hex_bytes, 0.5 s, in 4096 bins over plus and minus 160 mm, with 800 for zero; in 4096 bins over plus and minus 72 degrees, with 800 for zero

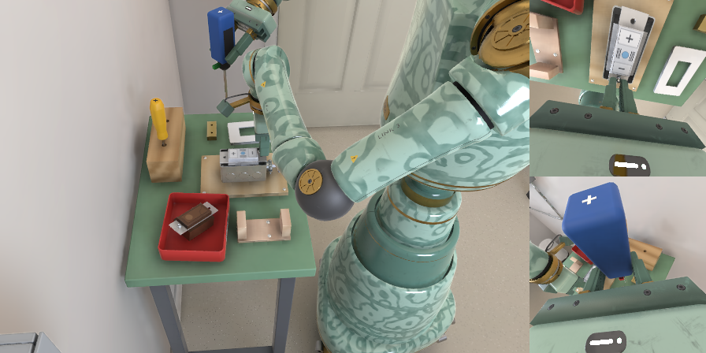R -79 525 842, -60 51 -62, -70 3 71, 42. L 14 676 703, 0 100 1, -7 -1 100, 8. Base. Camera 769, 2 74 67, 100 -2 0

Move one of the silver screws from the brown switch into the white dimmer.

800800800800800800B7B7FF80B853800800800F47800800800
